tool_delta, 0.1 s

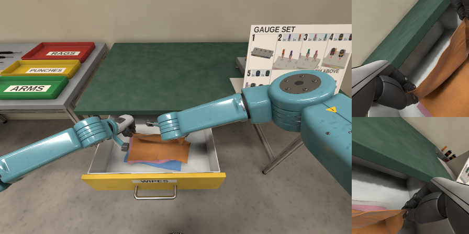R 34 512 359, -1 100 7, 57 -6 82, 0, tips 13 46 124, 22 51 126, 4 46 122. L -184 515 359, 1 99 12, -25 12 -96, 0, tips 13 -44 124, 23 -50 126, 3 -47 124. Base. Head 0 49. Camera 1312, 0 75 66, 100 0 0

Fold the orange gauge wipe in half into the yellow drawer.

R494490508502498500500t505527486i497478489m500496498 L501510507498501500500t505473486i495521489m502507495
